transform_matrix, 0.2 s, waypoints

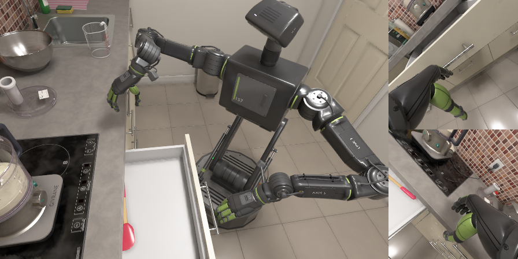R 430 -361 986, 0 -1 -100, 87 -49 0, 60, tips 15 9 124, 21 85 126, 4 85 125, -13 85 122, -28 87 109. L 441 149 762, 6 -6 -100, -70 71 -9, 96, tips 15 12 123, 21 -104 125, 4 -106 125, -13 -106 122, -28 -104 102. Camera 856 201 1585, -59 -35 -73, -57 82 7
right matrix: 0.493 0.870 -0.002 0.430 0.870 -0.493 -0.006 -0.361 -0.006 0.002 -1.000 0.986; gripper: 0.060; thumb: 0.015 0.009 0.124; index: 0.021 0.085 0.126; middle: 0.004 0.085 0.125; ring: -0.013 0.085 0.122; little: -0.028 0.087 0.109
left matrix: -0.714 -0.698 0.063 0.441 -0.700 0.711 -0.065 0.149 0.001 -0.090 -0.996 0.762; gripper: 0.096; thumb: 0.015 0.012 0.123; index: 0.021 -0.104 0.125; middle: 0.004 -0.106 0.125; ring: -0.013 -0.106 0.122; little: -0.028 -0.104 0.102

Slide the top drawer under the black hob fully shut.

right matrix: 0.494 0.870 -0.002 0.430 0.870 -0.494 -0.006 -0.361 -0.006 0.001 -1.000 0.986; gripper: 0.061; thumb: 0.015 0.009 0.125; index: 0.021 0.084 0.126
left matrix: -0.714 -0.694 0.094 0.481 -0.700 0.708 -0.089 0.110 -0.004 -0.129 -0.992 0.762; index: 0.021 -0.106 0.124; middle: 0.003 -0.113 0.123; ring: -0.013 -0.107 0.122
